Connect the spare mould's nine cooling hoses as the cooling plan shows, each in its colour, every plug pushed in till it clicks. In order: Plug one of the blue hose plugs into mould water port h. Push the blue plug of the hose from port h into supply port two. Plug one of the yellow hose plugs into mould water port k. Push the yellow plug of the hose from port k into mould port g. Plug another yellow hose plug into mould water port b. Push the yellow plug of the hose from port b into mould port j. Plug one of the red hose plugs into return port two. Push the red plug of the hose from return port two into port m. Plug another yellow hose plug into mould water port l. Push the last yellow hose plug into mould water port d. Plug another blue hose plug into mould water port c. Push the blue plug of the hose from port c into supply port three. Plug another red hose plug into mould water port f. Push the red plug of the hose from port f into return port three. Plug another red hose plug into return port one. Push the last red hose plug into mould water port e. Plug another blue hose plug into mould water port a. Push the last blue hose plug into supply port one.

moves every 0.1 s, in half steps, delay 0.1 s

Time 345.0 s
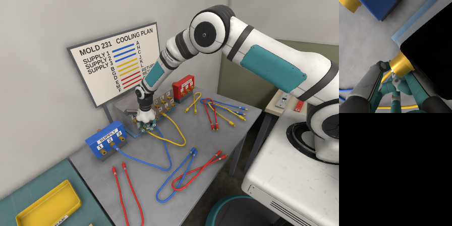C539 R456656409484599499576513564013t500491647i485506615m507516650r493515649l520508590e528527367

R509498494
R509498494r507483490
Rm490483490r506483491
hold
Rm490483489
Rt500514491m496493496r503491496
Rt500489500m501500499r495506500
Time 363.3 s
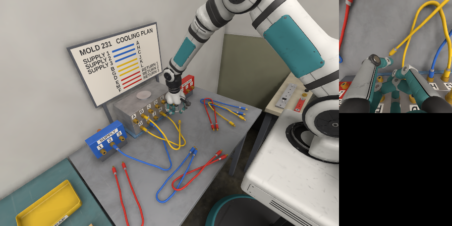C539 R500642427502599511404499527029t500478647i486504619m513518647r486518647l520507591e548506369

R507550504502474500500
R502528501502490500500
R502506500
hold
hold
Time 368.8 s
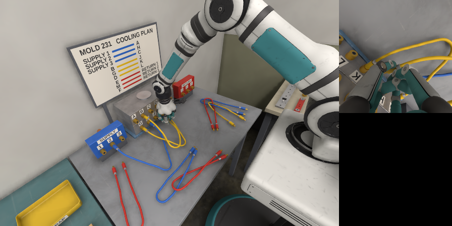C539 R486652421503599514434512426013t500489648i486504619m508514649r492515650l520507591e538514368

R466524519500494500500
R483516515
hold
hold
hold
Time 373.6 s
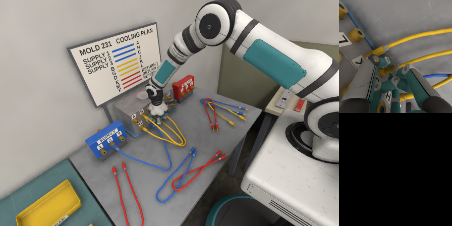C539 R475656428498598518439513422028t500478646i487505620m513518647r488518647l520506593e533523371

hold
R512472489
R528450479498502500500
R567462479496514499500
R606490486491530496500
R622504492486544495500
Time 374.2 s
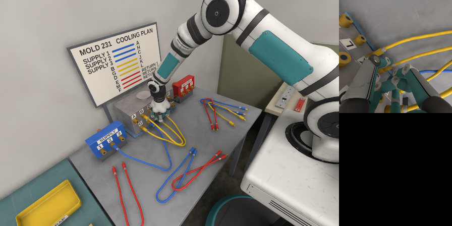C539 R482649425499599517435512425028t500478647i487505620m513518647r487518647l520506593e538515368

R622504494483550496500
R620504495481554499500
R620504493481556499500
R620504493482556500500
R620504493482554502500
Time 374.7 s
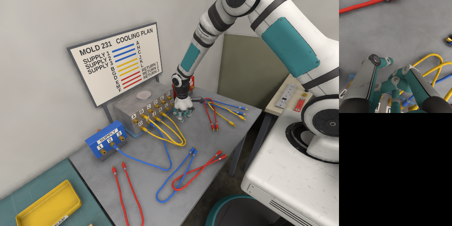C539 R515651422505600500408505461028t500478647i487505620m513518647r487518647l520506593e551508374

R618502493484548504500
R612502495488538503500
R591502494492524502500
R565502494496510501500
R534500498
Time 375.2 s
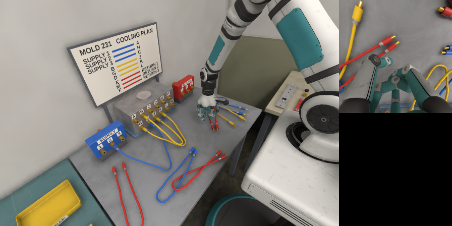C539 R544652420499599486400499500028t500478647i487505620m513518647r487518647l520506593e568503380

hold
hold
hold
hold
hold
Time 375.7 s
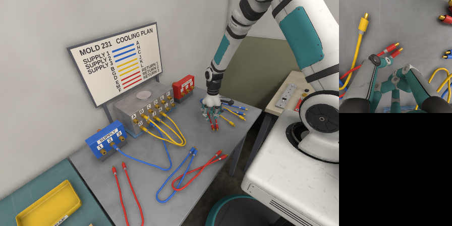C539 R549652420499599486400499501028t500478647i487505620m513518647r487518647l520506593e570503380

hold
R500500498
hold
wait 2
R503522505
R505544513
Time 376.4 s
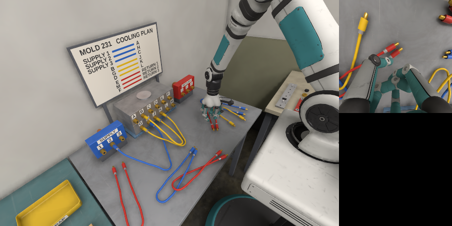C539 R548653420499599486400499501028t500478647i487505620m513518647r487518647l520506593e569503380

R503550512500498500500
R503542505
R506526499
R510512498
R512506497
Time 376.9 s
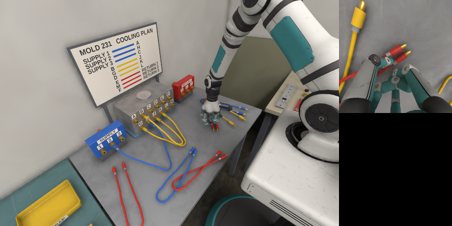C539 R549664422499599486400499500028t500478647i487505620m513518647r487518647l520506593e568511387

R510506498
R507506494
R506506490
R504504484
R502502483
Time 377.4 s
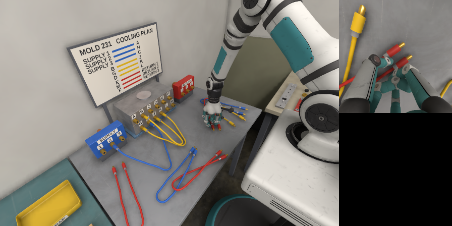C539 R551666421499599486400499500028t500478647i487505620m513518647r487518647l520506593e568512388

R499500488r499500500
R500500490r499501500
Rr498502500
Rr499503500
Rr499504501
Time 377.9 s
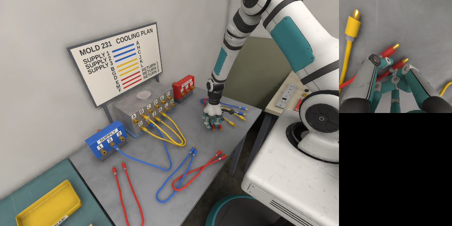C539 R551666418499599486400499500028t500478647i487505620m513518647r487517646l520506593e568512387

hold
Rt500510500m496494500r500501501
Rr505494500
Rm496494500
Rt500505499m496494499
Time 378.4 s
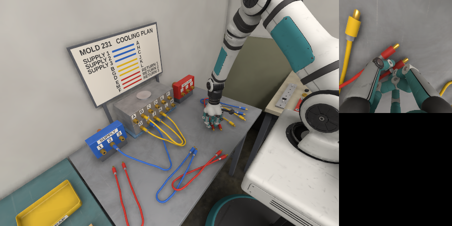C539 R551666418499599486400499500019t500485647i487505620m510515648r489517647l520506593e568512387

Rt500506498m495493498
Rt500509497m495492498r501498500
Rt500512494m495490496r502497500
Rt500514491m494487493r503496499
Rt500511493m494484491
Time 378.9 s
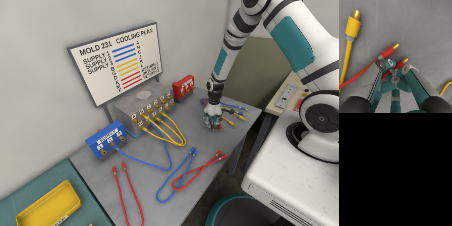C539 R551666418499599486400499500015t500487648i487505620m509515650r491514648l520506593e568511387

Rt500509494m495483491
hold
hold
Rt500517490m494494497r504492498
Rt500525486m489487491r508486491
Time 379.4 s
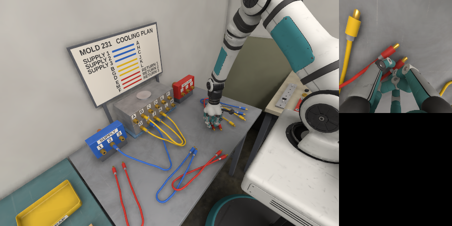C539 R551666418499599486400499500014t500486647i487505620m510512649r492513647l520506593e568512387

hold
Rm490484490
Rt500522486
hold
Rm492483490
hold
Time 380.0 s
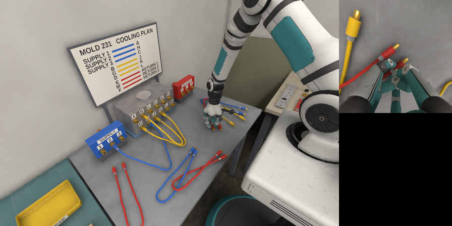C539 R551666418499599486400499500014t500489648i487505620m509515650r492514648l520506593e568511387

hold
R500490500
R499476502
R488458511500504500500
R476448520500512500500
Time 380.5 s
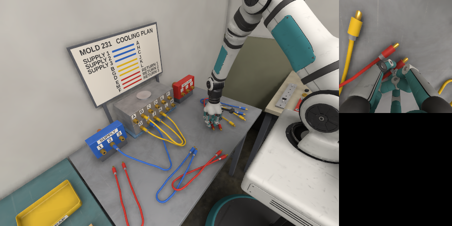C539 R551664419499599486400499500014t500489648i487505620m509515650r492514648l520506593e568510386

R462456530500530500500
R455470534500548500500
R457480535500556500500
R464486536502558500500
R468492537502558500500
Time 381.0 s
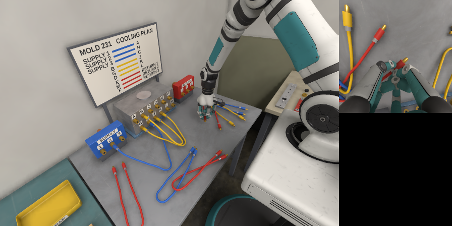C539 R541654427495599487405500532014t500490648i487505620m510515650r493515648l520506593e567507383

R472494538500558500500
R479498538500558500500
R484498537502560500500
R489498538502560501500
R493498539500558502500
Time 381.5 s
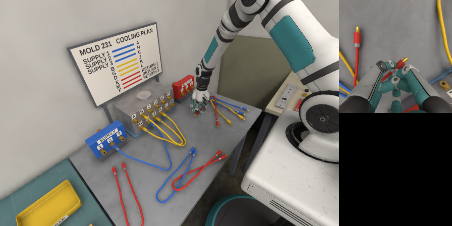C539 R533653437491599492437500578014t500490648i487505620m510515650r493515648l520506593e565510385

R498498540500558500500
R500498541502558500500
R504498542502560500500
R506498540500560500500
R508498541500558500500
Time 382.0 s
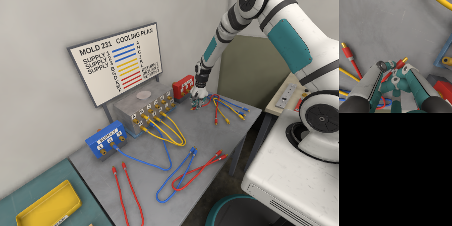C539 R532653448488599498482500598014t500490648i487505620m510515650r493515648l520506593e566514388

R511498543500558500500
R513498544500560500500
R515496546502560500500
R518492547501558498500
R517488553500556500500
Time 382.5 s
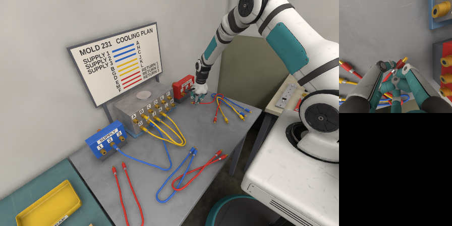C539 R534653460489599504538500593014t500490648i487505620m511515650r494516648l520506593e567518392

R516482564500550500500
R512480571500540500500
R493486564502522500500
R479496548
R482500525
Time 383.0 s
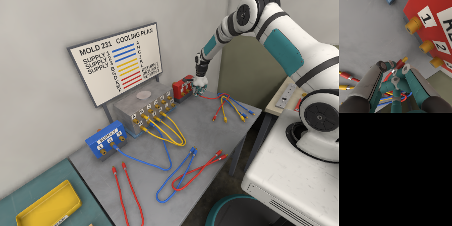C539 R537649479492599509575500566014t500490648i487505620m511515650r494516648l520506593e568526397

R493498506500500500500
hold
hold
hold
hold
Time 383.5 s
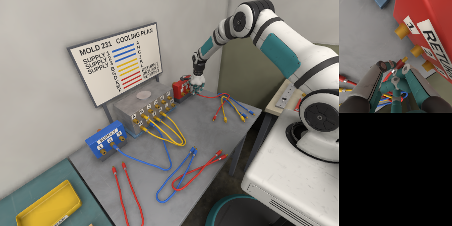C539 R535650483492599509575500566014t500490648i487505620m511515650r494516648l520506593e567529398

hold
hold
hold
hold
hold
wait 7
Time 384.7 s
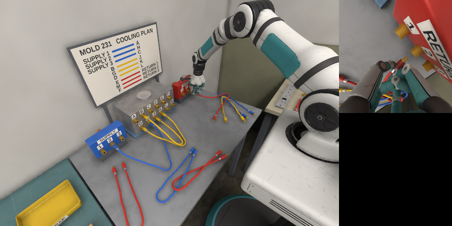C539 R535650483492599509575500566014t500490648i487505620m511514650r494516648l520506593e567529398

R498496499503510503500
R494494500505520505500
R496494499505514503500
hold
hold
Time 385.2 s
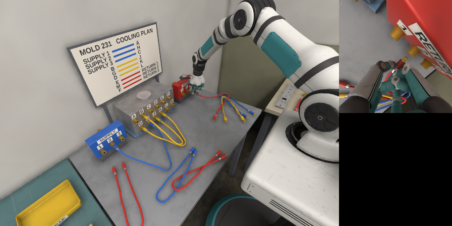C539 R534649483491599512580500559014t500490648i487505620m511514650r494516648l520506593e567527397

R501498498
R500498500498504500500
R495498503495508497500
R492498508495508495500
R488496509
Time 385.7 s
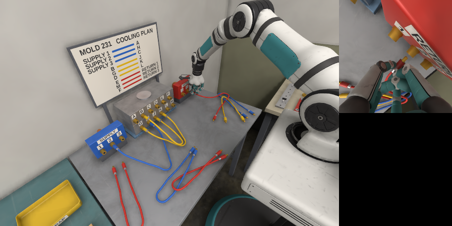C539 R533649484493599510582500557014t500490648i487505620m511514650r495516648l520506593e567529398

R490498509
R491496506
R495498503
hold
hold
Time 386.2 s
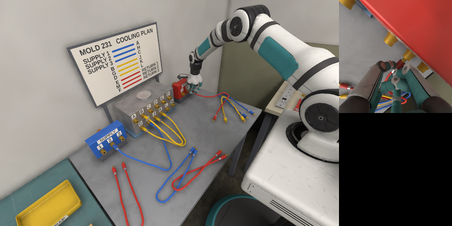C539 R531649485494599509583500556014t500490648i487505620m511514650r495516648l520506593e565532399

hold
R493496506
R488496511
R487494514
R487494514
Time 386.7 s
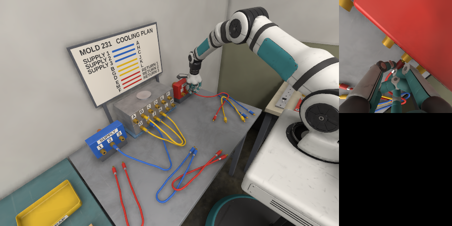C539 R530649486494599509583500556014t500490648i487505620m511515650r494516648l520506593e565534399

R484492518
R483492521
R484492518
hold
Ri496501494
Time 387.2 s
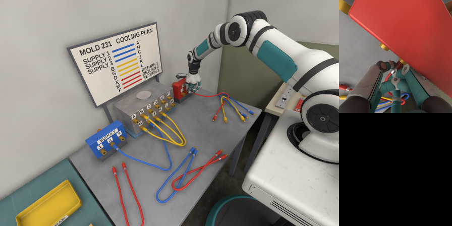C539 R529649488494599509583500556014t500490647i486505620m509515650r493517648l520507593e564537400

Ri495501491
Ri493501489
Ri492501488l500500501
Ri492501487
R494494508i492501487
R500496500
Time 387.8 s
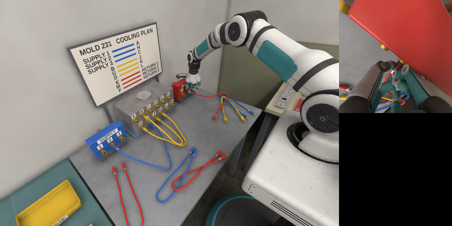C539 R529649488493599509583501556014t500490647i485505617m509515650r492517648l520507591e564536400

R505498495i500501501
R506498492
R506498492r506483491
Rm490483490
Rr505483491
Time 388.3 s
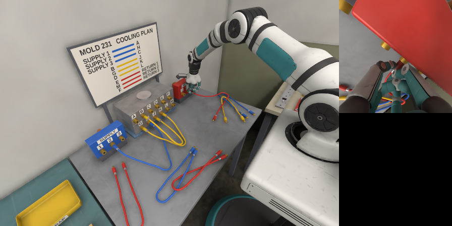C539 R529649487493599510583500556014t500490647i485504618m511515650r494517648l521507591e565534399

Rm489483489
Rt500511492m498497498r501495497
Rt500489500m500501500r495506500
Rt500487501
Rt500486502m498499499r493504500
Rt500487501m497497498r497502500
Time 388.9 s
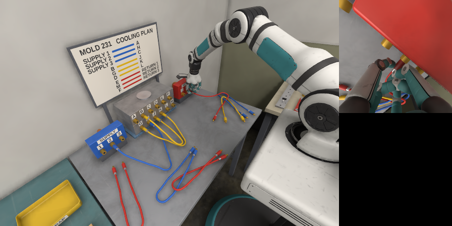C539 R530649487493599510583500556023t500483647i485504619m512516650r492520647l521507591e565533399

Rt500494500m497496498r501499500
Rt500500499m497495498
Rt500505497m497495498
Rt500503499m498494498
Rt500501500r501499500
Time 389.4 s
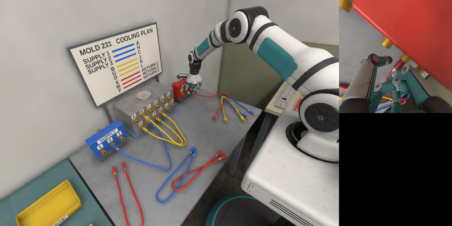C539 R530649487494599510583500556028t500475647i485504619m510515650r490521647l521507591e565533399

Rm499494498
hold
hold
Rm500495498
R501494496
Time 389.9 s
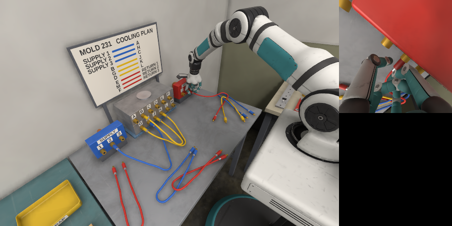C539 R530649487494599510583500556026t500476647i485504619m511515650r491520647l521507591e565533399

R509474487
R518452475500496502500
R533466451500470502500m498498499
R543496434502438500500t500501500m500504500r498499500
R543512434500420500500m502507500r497499500
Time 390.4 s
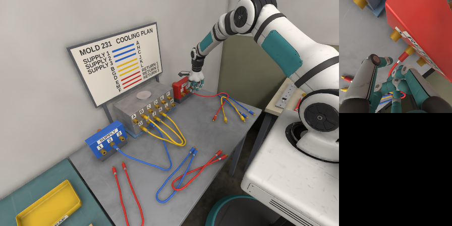C539 R534643481492599510577500563024t500476647i485504619m511510648r491520647l521507591e568524395

R535512442500416500500m503507500r497499499
R532512447500414500500m503505499r498499499
R531510449500412500500t500501499m501502499
R531508449500412500500r499500500
R531510449498414500500
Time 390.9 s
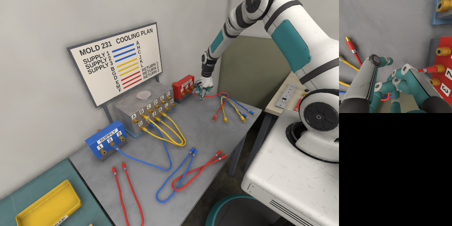C539 R544647465487599502509499600028t500477647i485504619m513518647r488518646l521507591e573515392

R531510449498414500500
R530510447500414500500r499500500
R533512440500416500500
R537514435500420500500
R535510440500442500500
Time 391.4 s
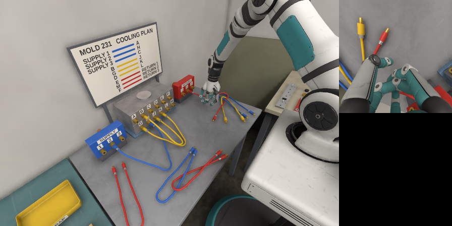C539 R552650450489599492434499575028t500478646i485504619m513518647r487518647l521507591e576512390

R531508449498470500500
R519506468498488500500
hold
hold
hold
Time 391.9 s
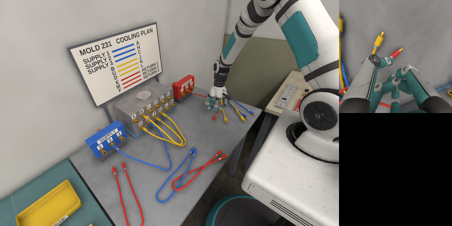C539 R558652440492599488415499553028t500478646i485504619m513518647r487518647l521507591e578508388

R500516490512504491500
R498528482521506486500
R497518486517502492500
R499504494
hold
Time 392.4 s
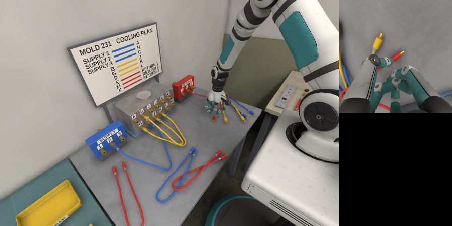C539 R558656438498600498416499555028t500478646i485504619m513518647r487518647l521507591e575508386

hold
R508522498491494504500
R514542497482490511500
R510546498486492510500
R501534498
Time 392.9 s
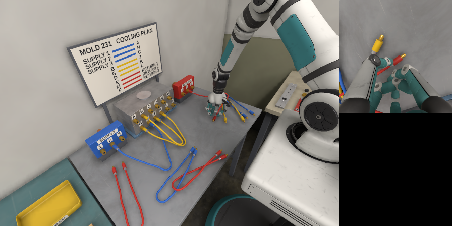C539 R559661437495600492414500552028t500478646i485504619m513518647r487518647l521507591e576512390

R499518496
hold
Rr500501501
Rr500502501
Rt500509500m496494500
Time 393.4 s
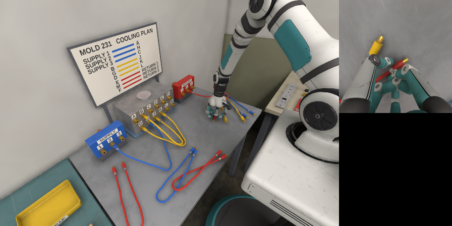C539 R559666437493599490414499550028t500478646i485504619m513518647r487517646l521507591e576516393

Rt500510500r505494500
Rt500508500m496494500
Rt500505500m495493499
Rt500508498m495492498
Rt500511496m494491497r503497499
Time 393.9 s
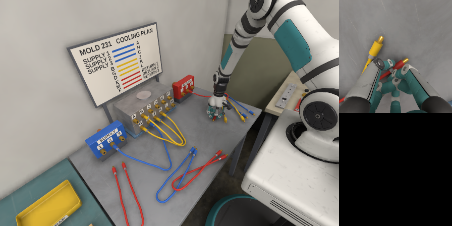C539 R559666437493599490414499550016t500485648i485504619m510514649r491513647l521507591e576516393

Rt500517490m493488494
Rt500515491m492485491r504496499
Rt500511493m493485492
hold
hold
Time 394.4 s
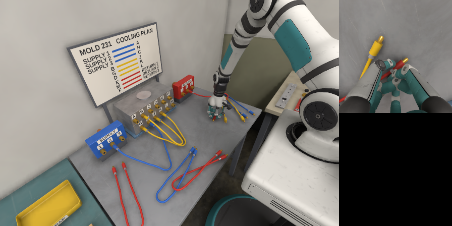C539 R559666437493599490414499550015t500487648i485504619m509514650r492513648l521507591e576516393

Rt500525483m491486491r509486491
hold
Rt500525484
hold
Rt500523485m491484491
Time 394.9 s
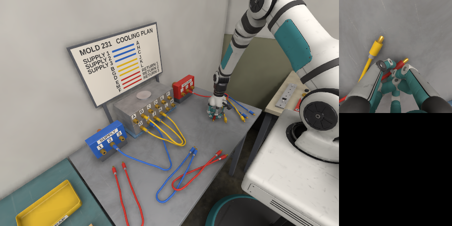C539 R559666437493599490414499550014t500489647i485504619m509515650r492513648l521507591e576516393

hold
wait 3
R501490498
R500478500
R491460504500504500500
R477450508500510500500
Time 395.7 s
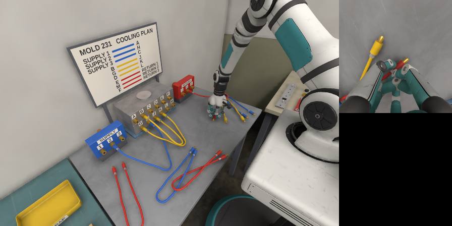C539 R559664437493599490414499550014t500490647i485504619m510516650r492515648l521507591e576514392

R464454511500526498500
R455468511497544497500
R453480510497554497500
R455486509497556497500
R458490506497556497500
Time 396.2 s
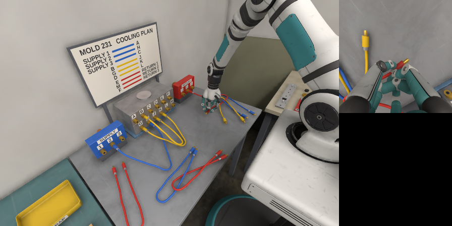C539 R550655440492599490429501570015t500491647i485504619m509517651r492516649l521507591e573510388

R462494505498558499500
R465496507498558499500
R465498507496556499500
R465498507496556499500
R465498507498556499500
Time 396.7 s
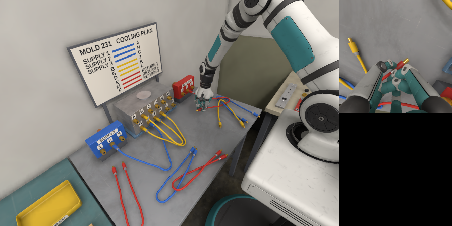C539 R538653442490599492481506598015t500491646i485504619m510516651r492516649l521507591e568512387

R465498507498556499500
R463498507496556501500
R462498505496558501500
R461498508496558501500
R457498509496556501500
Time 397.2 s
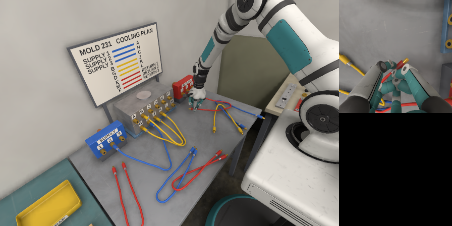C539 R528653445487599495534509594015t500491646i485504619m510516651r493517649l521507591e564514387

R453498510496554501500
R442502514497548503500
R435508522499538502500
R445514528500520502500
R460516529500506502500
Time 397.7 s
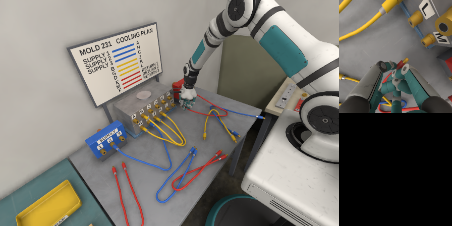C539 R513654449485599498572513568015t500492646i485504619m511517651r494518649l521507591e557519388

R478510518
hold
hold
hold
R498498500505512503500
